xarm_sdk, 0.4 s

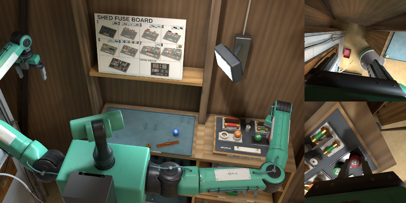R 504 -727 64, 1 0 -100, -43 -90 -1, 33. L 499 476 342, 0 0 -100, 0 -100 0, 110. Base. Camera -673 -312 1387, 71 12 -69, 15 -99 -2
right.set_servo_cartesian([503.8, -727.3, 64.2, -179.6, -0.7, -25.5])
right.set_gripper_position(256)
left.set_servo_cartesian([499.5, 476.2, 342.0, 180.0, 0.1, 0.0])
left.set_gripper_position(850)
base.move(0.0, 0.0, 0.0)

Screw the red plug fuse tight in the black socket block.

right.set_servo_cartesian([503.4, -727.8, 64.0, -179.6, -0.7, -50.1])
right.set_gripper_position(3)
left.set_servo_cartesian([499.3, 476.2, 342.1, 180.0, 0.1, 0.0])
base.move(0.0, 0.1, 0.0)
